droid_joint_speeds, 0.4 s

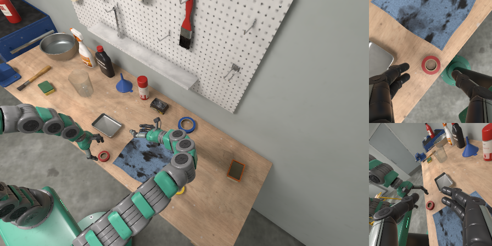R joints -13 14 10 13 48 34 22, 630 77 265, -27 87 -41, 84 1 -54, 44, tips 0 -31 145, 12 30 146, -12 30 146. L joints 5 -1 11 32 -13 15 48, 446 207 102, 18 -19 -97, -71 -71 0, 84, tips 0 51 146, 12 -50 147, -12 -50 147. Camera 415 -352 1105, 41 31 -85, 70 -71 8

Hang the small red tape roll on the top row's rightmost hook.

[0.01, -0.01, 0.00, -0.01, 0.02, -0.01, 0.15, 0.65, 0.000, 0.000, 0.000, 0.000, 0.000, 0.000, 0.000, 0.000, 0.000, 0.06, 0.00, 0.04, 0.03, -0.07, -0.04, -0.11, 0.33, 0.000, 0.000, 0.000, 0.000, 0.000, 0.000, 0.000, 0.000, 0.000]
